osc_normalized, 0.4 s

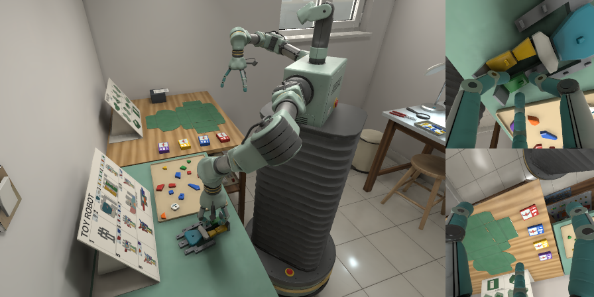R 441 -101 310, 0 0 -100, 0 100 0, 142, tips 0 -82 147, 71 41 147, -71 41 147. L 161 533 32, 3 -3 -100, 43 90 -1, 34, tips 0 24 147, 22 -13 147, -21 -12 147. Base. Camera -230 1049 748, 47 -70 -54, -83 -55 -1

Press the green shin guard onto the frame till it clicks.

[0.000, 0.000, 0.000, 0.000, 0.000, 0.000, -1.00, 0.000, 0.000, 0.000, 0.000, 0.000, 0.000, 0.000, 0.000, 0.000, 0.000, 0.000, 0.058, 0.000, 0.000, 0.000, 0.53, 0.000, 0.000, 0.000, -0.016, 0.009, -0.001, 0.000, 0.000, 0.000, 0.000, 0.000, 0.000]
